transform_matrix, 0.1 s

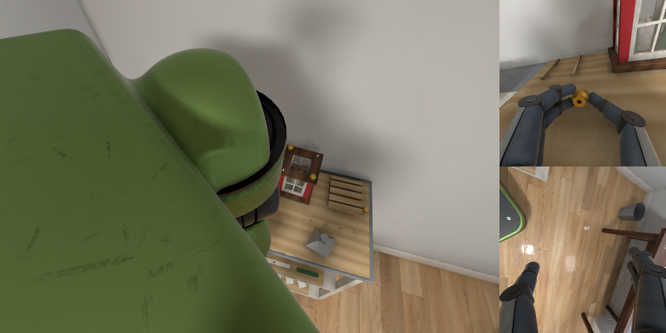R 339 -317 110, 40 -15 -90, 85 -31 43, 126, tips 0 -75 146, 12 74 147, -12 74 147. L 243 473 48, 48 84 -25, 79 -54 -29, 16, tips 0 15 145, 12 -18 146, -12 -18 146. Base. Head 68 55. Camera 59 67 998, 22 54 -81, 93 -38 0
right matrix: 0.344 0.849 0.401 0.339 0.939 -0.312 -0.145 -0.317 0.001 0.426 -0.905 0.110; gripper: 0.126; thumb: 0.000 -0.075 0.146; index: 0.012 0.074 0.147; middle: -0.012 0.074 0.147
left matrix: 0.376 0.793 0.479 0.243 0.064 -0.538 0.840 0.473 0.924 -0.285 -0.253 0.048; gripper: 0.016; thumb: 0.000 0.015 0.145; index: 0.012 -0.018 0.146; middle: -0.012 -0.018 0.146
base: 0.000 0.000 0.000
head: 1.181 0.952

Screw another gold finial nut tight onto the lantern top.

right matrix: 0.344 0.849 0.400 0.339 0.939 -0.312 -0.146 -0.317 0.001 0.426 -0.905 0.110
left matrix: 0.364 0.810 0.460 0.242 0.069 -0.516 0.854 0.472 0.929 -0.279 -0.244 0.042; gripper: 0.002; thumb: 0.000 0.004 0.141; index: 0.012 -0.009 0.143; middle: -0.012 -0.008 0.143
